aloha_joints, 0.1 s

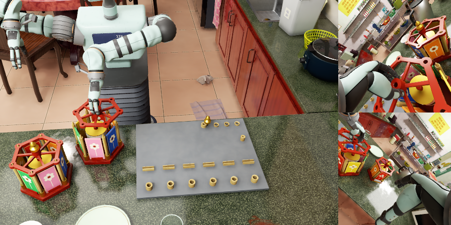R joints 146 117 -93 129 -113 105 -170, 387 -341 354, 0 0 -100, 100 0 0, 81, tips 13 -10 103, 18 89 104, 3 90 105. L joints 125 34 -92 88 104 -85 108, 565 -50 228, -1 1 -100, -100 3 1, 23, tips 11 -22 105, 20 -57 104, 3 -58 103. Torso joints 174. Base. Camera 1476 159 1036, -73 6 -68, 8 100 0
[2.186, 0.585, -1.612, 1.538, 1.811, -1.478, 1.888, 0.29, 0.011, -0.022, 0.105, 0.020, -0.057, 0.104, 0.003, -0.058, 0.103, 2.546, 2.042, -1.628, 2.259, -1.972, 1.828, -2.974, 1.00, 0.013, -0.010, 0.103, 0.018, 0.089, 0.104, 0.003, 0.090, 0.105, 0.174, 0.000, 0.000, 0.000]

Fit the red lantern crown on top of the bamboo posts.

[2.154, 0.528, -1.613, 1.502, 1.757, -1.444, 1.888, 0.11, 0.012, -0.036, 0.102, 0.019, -0.051, 0.103, 0.003, -0.051, 0.101, 2.546, 2.040, -1.627, 2.260, -1.971, 1.828, -2.972, 1.00, 0.013, -0.010, 0.103, 0.018, 0.089, 0.104, 0.003, 0.090, 0.105, 0.174, 0.000, 0.000, 0.000]
